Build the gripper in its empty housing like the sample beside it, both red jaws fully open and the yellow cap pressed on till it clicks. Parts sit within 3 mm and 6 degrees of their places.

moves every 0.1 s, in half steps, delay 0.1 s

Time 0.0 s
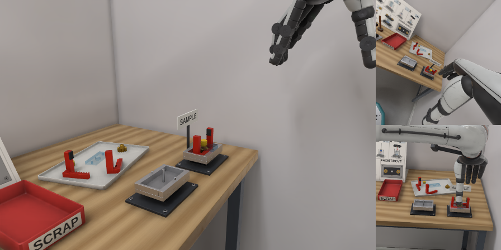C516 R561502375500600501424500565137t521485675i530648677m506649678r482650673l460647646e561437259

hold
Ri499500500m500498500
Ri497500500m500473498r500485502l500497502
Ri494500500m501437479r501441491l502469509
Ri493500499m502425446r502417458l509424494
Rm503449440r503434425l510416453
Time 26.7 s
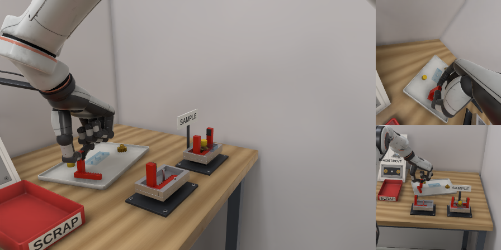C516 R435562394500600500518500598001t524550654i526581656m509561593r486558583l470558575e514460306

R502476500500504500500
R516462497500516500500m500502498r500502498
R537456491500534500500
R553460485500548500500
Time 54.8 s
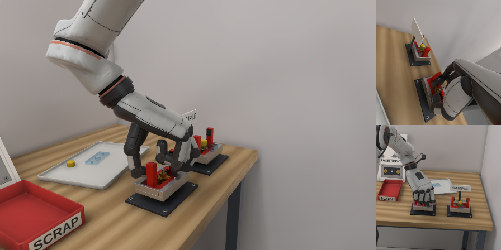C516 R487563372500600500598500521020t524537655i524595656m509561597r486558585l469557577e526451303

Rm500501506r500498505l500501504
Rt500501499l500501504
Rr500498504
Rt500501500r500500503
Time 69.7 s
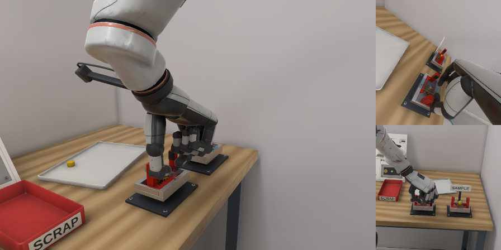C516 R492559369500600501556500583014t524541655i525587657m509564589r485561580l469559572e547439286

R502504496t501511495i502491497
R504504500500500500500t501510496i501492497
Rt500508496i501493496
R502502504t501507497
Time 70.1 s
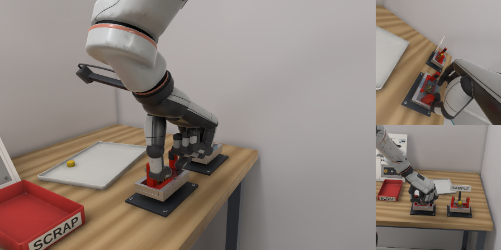C516 R493560369499600500556500583013t524542655i525588658m509564589r485561580l469559572e547439286

Ri501494497
R498500500t501506497
R498500498
R500500496t500506498
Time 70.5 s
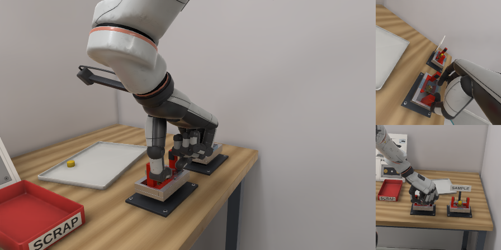C516 R492560369500600500556500583014t524542654i525588657m509564589r485561580l469559572e546439286

R502500496
R504500498t500505498i500495498
R506500499
R504500504i501495498
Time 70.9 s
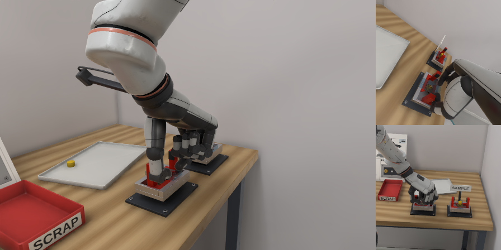C516 R492560369499600500556500583014t524541655i525588657m509564589r485561580l469559572e546439286

R502502504500498500500
R498502500500492500500
R500502498500490500500
R502502498500492500500
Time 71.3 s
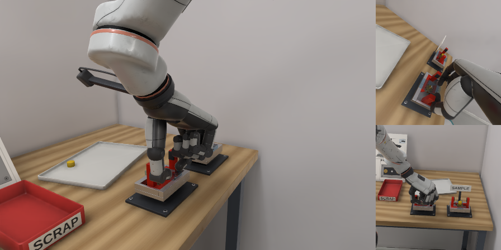C516 R492561369500600500553500585014t524541654i525588657m509564589r485561580l469559572e547439286

R502500498500500500500
R502500500500512500500
R500500500500518500500
R500500500500516500500
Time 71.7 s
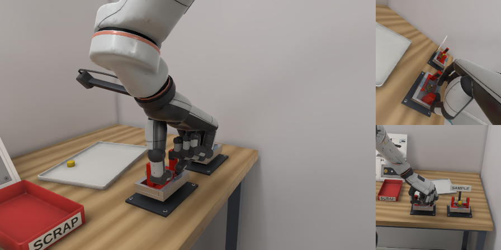C516 R492561369500600500556500583014t523541654i525588657m509564589r485561580l469559572e545440287

hold
R502500500500494500500
R502498498500488500500
hold
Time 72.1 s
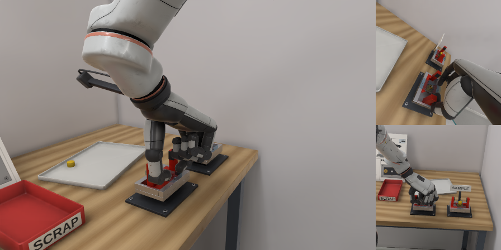C516 R492562369500600500558500582014t523541654i525588657m509564589r485561580l469559572e545440287

hold
hold
R502498500500496500500
R502498500500490500500
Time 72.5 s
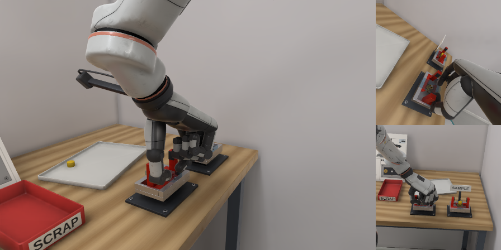C516 R492561369500600500556500583014t524541654i525588658m509564589r485561580l469559572e546439287

R502498500500488500500
R502498500500486502500
R502498502500490502500
hold
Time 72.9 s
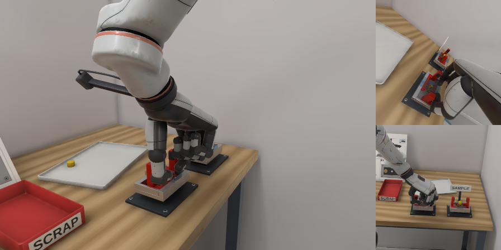C516 R492561369499600500548500588014t524541654i525588657m509564589r485561580l469559572e548439285

R502498502500504500500
R500498500500516500500t500505499i500494497
R500500500500526500500
R500500498500528500500
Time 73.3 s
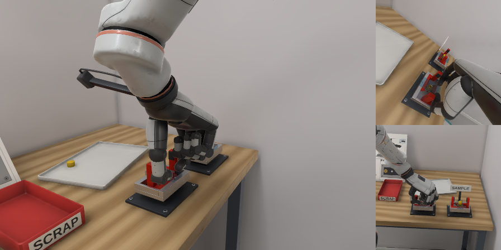C516 R492561369499600500554501584014t523541655i525588657m509564589r485561580l469559572e546439287

R502500498500520500500
hold
R502500500498496498500
R502500500500484500500
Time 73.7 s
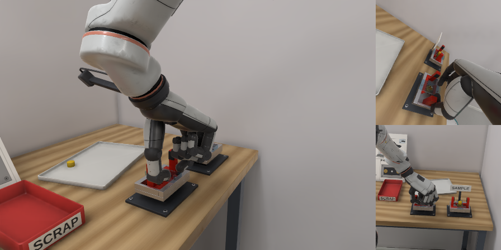C516 R492561369499600500563501577014t523541655i525588657m509564589r485561580l469559572e544440288

R502500500500482500500
hold
hold
hold
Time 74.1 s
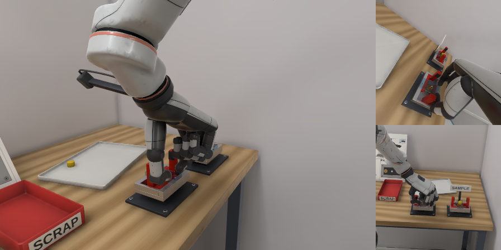C516 R493562369500600499556501583014t524541655i525588657m509564589r485561580l469559572e545440287

Rt500503499i500498499
Rt501500500i500499500l500500501
Rt500499500i500501500l500500501
Rt500498500i500502500l501500500
R502498500t499497500i499503500l501500500
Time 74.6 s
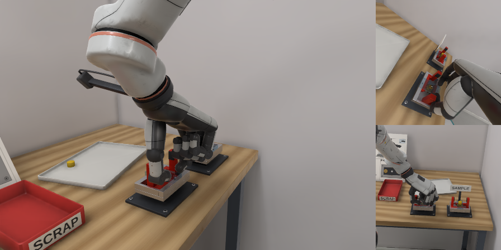C516 R492562369500600499556501583015t524540655i525588657m509564589r485561580l468559573e545440287

Rt499498500i499505500m500498507r501497504l501497503
Rt500501500m500497510r501496506l500498504
Rm500498511r500498509l501498507
Rm500500509r500499505
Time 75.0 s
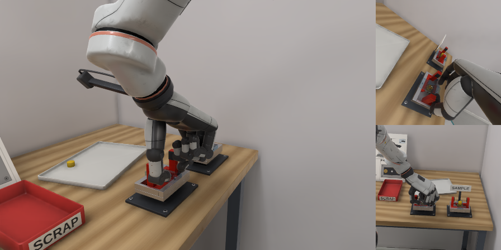C516 R493561369500600499556501583017t524539655i524593657m509561599r486557586l469557578e545440287

Rt500501499r500500503l501500502
Ri500500499m500501503r500500503l501500502
R500496500r500500503l500500502
Rr500500503l500500502
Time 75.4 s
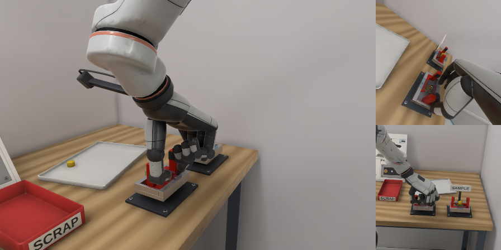C516 R492561369500600499556501583016t524540654i524594656m509562605r486557591l469556582e545440287

R502494498r500500503l500500502
R502486498m500500501
R502472500l501499502
R494454505500496500500
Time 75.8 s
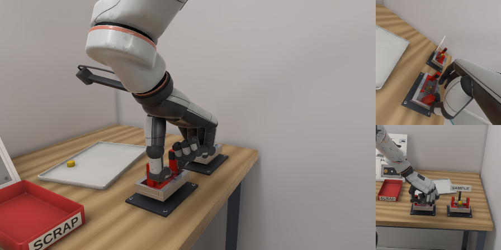C516 R492558369500600500556500583016t524540654i524594656m509562605r486557594l469556584e547439286

R483436510500490500500
R460446520500484500500
R433476534500478500500
R415506543500476500500
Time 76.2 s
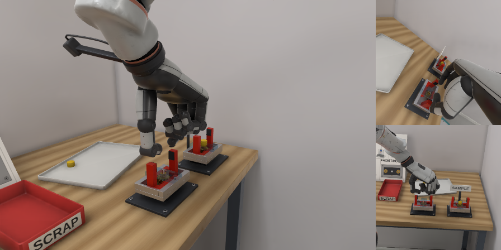C516 R484548374500600500546500589016t524540654i524594656m509562605r486557594l470555585e546439286

R408516548500474502500
R410518548500472502500
R412518548500472502500
R412516548502472504500
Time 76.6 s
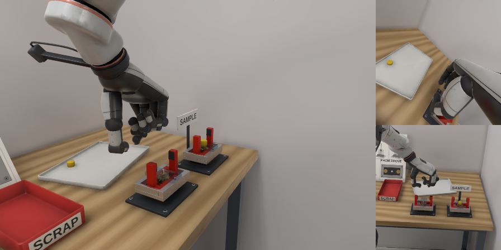C516 R463552384501600498527501596016t524540654i524594656m509562605r486557594l470555585e534445295

R412514548502472504500
R412514548502472504500
R410514550502472504500
R416516547503474506500
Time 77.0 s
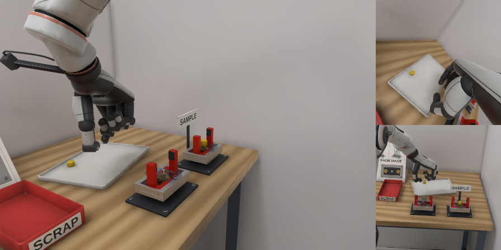C516 R444555395502600499507501600016t524540654i524594656m509562605r486557594l470555585e523454304

R416520547503478506500
R427524542502484504500
R446524531502488504500
R468522519502492504500
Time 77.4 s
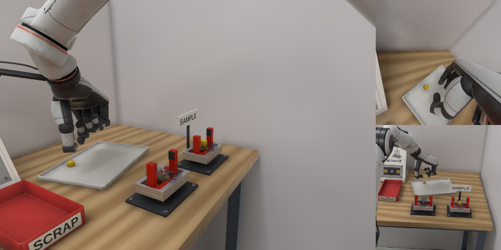C516 R428560404501600499493501600016t524540654i524594656m509562605r486557594l470555585e513465312

R483522510
R494518505
hold
R502500500
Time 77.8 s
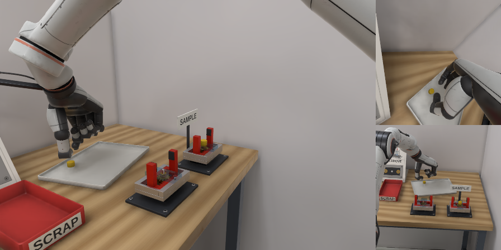C516 R425564405500600500492500600016t524540654i524594656m509562605r486557594l470555585e511467313

hold
hold
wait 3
R498506498
R494516499t500502499i500498499m500500498r500500498l500500499
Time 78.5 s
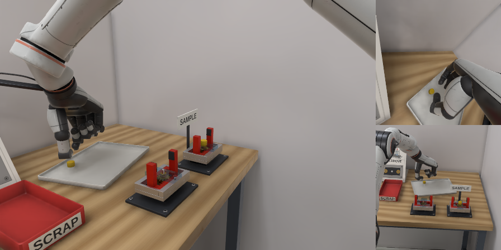C516 R425564405500600500492500600016t524540654i524594656m509562605r486557594l470555585e511467313

R492524499t500502500i500498500m499500500r500500499l501500500
R494524499t500501500i500499500l501500500
R498520496t500502500i500498500m500500498r500500498l500501498
R502512498t500499500i500500501m500500501r500500501l500500501
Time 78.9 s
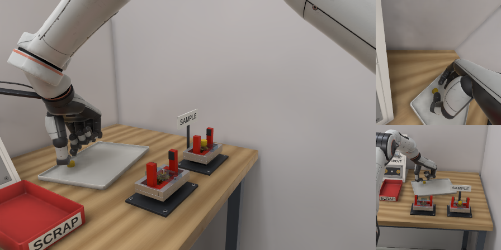C516 R423569405500600500492500600014t524542654i524592656m509562605r486557593l470555584e509470314

R502506500t500501500i500498500m501500500r499500500l500500499
R502502500t500501501m500500502r500500501l500500501
Rt500501500m500501500
Ri500499500m499500501r500500501
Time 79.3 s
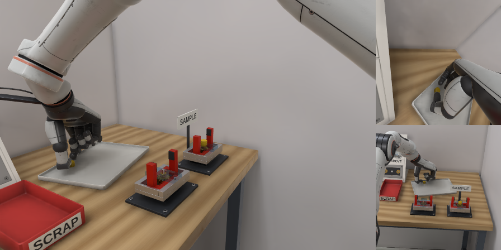C516 R423570405500600500492500600012t524543654i525591656m509562605r486557594l470556584e509470314

Rt500501499i500498499m500500499r500500499
Rt501503499i501496499m500500496r500500496l501500497
Rt500500501i500500501m500500501r500500501l501500501
Ri500501501r500500502
Rl500500502
hold
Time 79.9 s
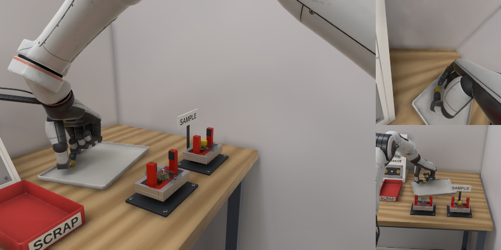C516 R423570405500600500492500600011t524544655i525590657m509561605r486557594l470556585e509470314

hold
hold
R504498498
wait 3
Rt500506500i500495500
hold
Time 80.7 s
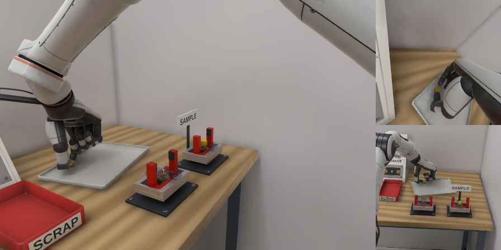C516 R423570405500600500492500600009t524545655i525589657m509561605r486557594l470556585e509470314

Ri500495500
Rt500502500i501494500
Rt500502500i501494500
Rt500498500i500498500
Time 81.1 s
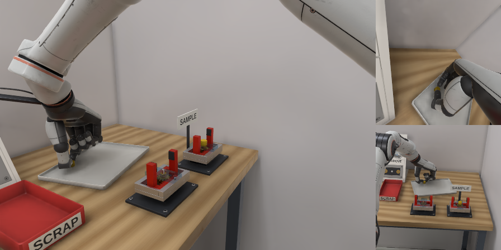C516 R423570405500600500492500600002t524549655i526583658m509561605r486557594l470556585e509470314

R502498500t500502498i500497498m500501499r500500499l500500499
Rm500500496r500501496l500500497
Rt501505498i501496498m500500496r500500496l501500496
Rt501505498i501495498m500500495r500500496l501501496
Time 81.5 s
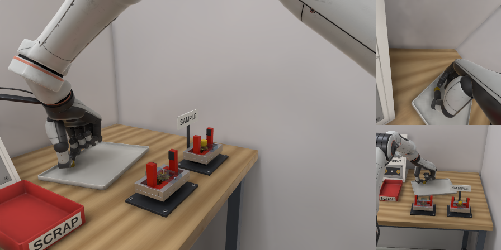C516 R423570405500600500492500600002t524549655i526582657m509562602r486558590l470556582e509470314

Rt501506498m500500496r500500496l501501497
Ri501494497m500500496r500501496l500501497
Rt501507497m500500496r500501497l500501497
R502490500t501508497i501493497m500501496r499501497l500501497
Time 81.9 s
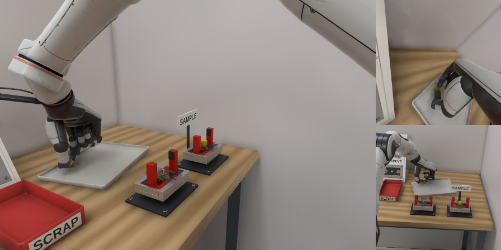C516 R423570405500600500492500600002t524549655i526582657m509562596r486558586l470557578e509470314

R502476500
R502454500500496500500t501509496i501492496m500501497r500501497l500501498
R502430500498490500500m500501497r500501497l500501497
R504410498498482500500t501508497i501493497m500501497r500501497
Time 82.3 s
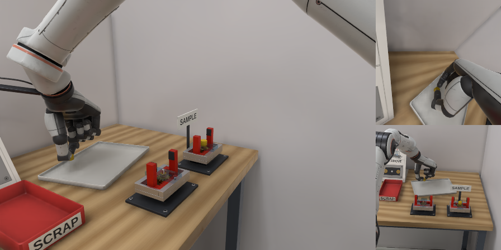C516 R423561405500600500488500599002t524549655i525582657m509563592r486559582l469559574e511467313

R510400495500474500500t501507497m500501497r499502498
R514394495498466500500t501506497i501494497r499502498l500501499
R519390492498462500500t501507497i501493497
R527394488498460500500t501508496i501492496
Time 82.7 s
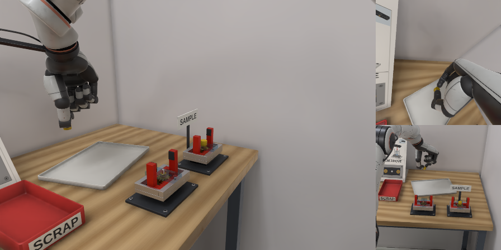C516 R426538403501600500465500594003t524549655i525582657m509564589r485561580l468560573e521457309

R537400483498460500500t501509496i502492496
R552408475496458502500i502491495
R571428466496456500500t501510495i502490495
R585456459496454500500
